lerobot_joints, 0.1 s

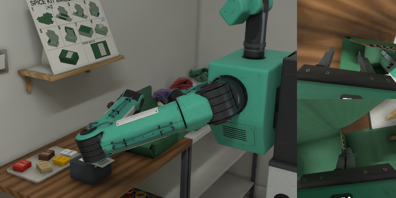R joints 53 48 -76 120 39 -81 71, 538 -197 838, 42 0 -91, 0 -100 0, 2. L joints 66 35 -78 115 59 -74 81, 539 45 912, 27 -31 -91, 0 -95 32, 62. Torso joints 647. Base. Camera -469 1473 1652, 51 -80 -31, -84 -54 1
{"right_j1.pos": 53.1, "right_j2.pos": 48.0, "right_j3.pos": -76.0, "right_j4.pos": 119.7, "right_j5.pos": 38.7, "right_j6.pos": -81.0, "right_j7.pos": 70.6, "right_grip.pos": 2, "left_j1.pos": 65.5, "left_j2.pos": 35.3, "left_j3.pos": -78.0, "left_j4.pos": 115.4, "left_j5.pos": 59.5, "left_j6.pos": -74.4, "left_j7.pos": 80.5, "left_grip.pos": 56, "t1.pos": 647.1, "forward.pos": 0.0, "left.pos": 0.0, "turn_left.pos": 0.0}

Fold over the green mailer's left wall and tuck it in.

{"right_j1.pos": 52.7, "right_j2.pos": 47.6, "right_j3.pos": -76.7, "right_j4.pos": 118.9, "right_j5.pos": 38.0, "right_j6.pos": -80.6, "right_j7.pos": 70.1, "right_grip.pos": 0, "left_j1.pos": 61.6, "left_j2.pos": 35.9, "left_j3.pos": -76.5, "left_j4.pos": 114.7, "left_j5.pos": 58.2, "left_j6.pos": -67.2, "left_j7.pos": 80.0, "left_grip.pos": 57, "t1.pos": 646.4, "forward.pos": 0.0, "left.pos": 0.0, "turn_left.pos": 0.0}
